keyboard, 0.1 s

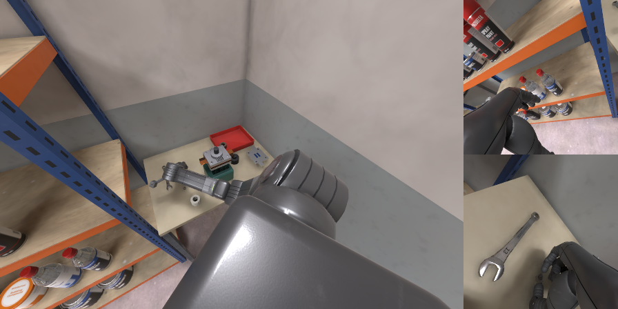R -269 716 487, 20 97 11, -48 0 88, 10, tips 17 29 106, 18 65 108, 6 44 73, -10 41 65, -21 39 59. L -393 573 -69, 0 100 0, 80 0 -60, 96, tips 15 12 123, 21 -106 124, 4 -106 125, -13 -107 122, -28 -104 102. Base. Head -58 47. Camera 715, 0 74 68, 100 0 0

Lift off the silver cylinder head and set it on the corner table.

R> r9
